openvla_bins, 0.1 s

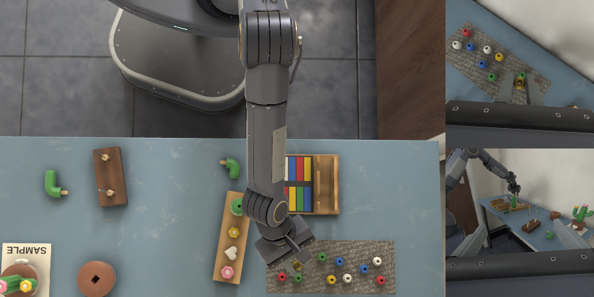R -515 -290 1207, 77 64 2, -62 75 -21, 110. L 158 249 1323, 35 64 68, -84 54 -7, 19. Base. Camera 1434, 0 -13 -99

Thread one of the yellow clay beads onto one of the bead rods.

128 128 128 128 128 128 255 113 119 121 128 129 137 35 128 128 128
